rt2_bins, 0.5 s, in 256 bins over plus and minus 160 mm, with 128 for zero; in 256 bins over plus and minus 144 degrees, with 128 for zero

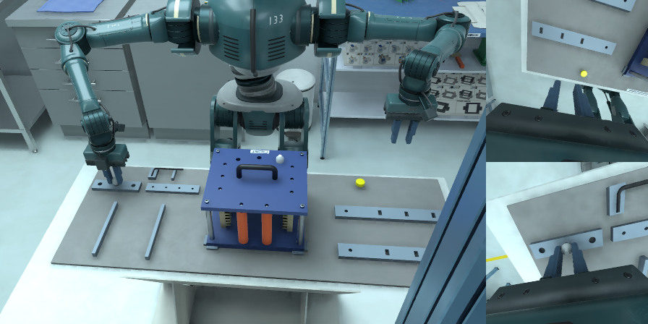R 387 -399 44, 0 0 -100, 0 100 0, 19. L 357 395 209, 0 0 -100, -1 -100 0, 26. Base. Camera 1233 100 901, -74 -10 -67, -10 99 -4

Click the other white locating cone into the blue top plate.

0 132 190 185 128 128 128 255 128 128 128 128 128 128 196 128 128 128
